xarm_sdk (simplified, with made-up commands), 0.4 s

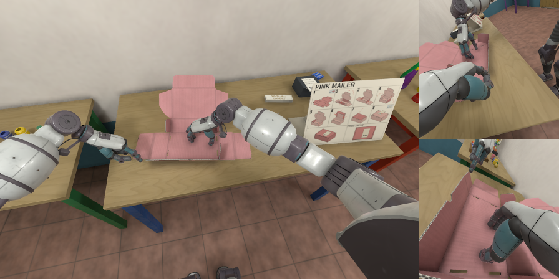R 626 -56 803, 0 0 -100, 42 91 0, 71, tips 22 13 153, 30 105 154, 6 103 154. L 551 305 840, -14 4 -99, -16 99 6, 0, tips 44 -96 117, 40 -136 149, 8 -50 80. Base. Head -9 54. Camera 107 -11 1532, 58 -10 -81, -16 -99 0
right.set_servo_cartesian([626.5, -56.3, 802.7, 180.0, 0.2, 155.4])
right.set_gripper_position(505)
right.move_thumb(21.5, 13.1, 153.3)
right.move_index(30.0, 105.1, 154.5)
right.move_middle(5.9, 103.2, 153.8)
left.set_servo_cartesian([551.5, 304.9, 839.8, 176.6, -7.7, -170.5])
left.set_gripper_position(0)
left.move_thumb(44.2, -96.1, 117.4)
left.move_index(40.3, -136.3, 149.5)
left.move_middle(7.8, -49.9, 80.1)
base.move(0.0, 0.0, 0.0)
head.move(-9.3, 54.2)

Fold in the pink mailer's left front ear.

right.set_servo_cartesian([624.9, -59.3, 786.4, 180.0, 0.3, 155.4])
right.set_gripper_position(508)
right.move_thumb(21.6, 12.3, 153.3)
right.move_index(30.1, 103.7, 155.1)
right.move_middle(5.8, 103.0, 153.9)
left.set_servo_cartesian([566.6, 258.4, 839.1, 176.6, -8.1, -170.6])
left.move_thumb(44.2, -96.1, 117.3)
left.move_index(40.5, -136.7, 149.4)
base.move(-0.1, -0.1, 0.0)
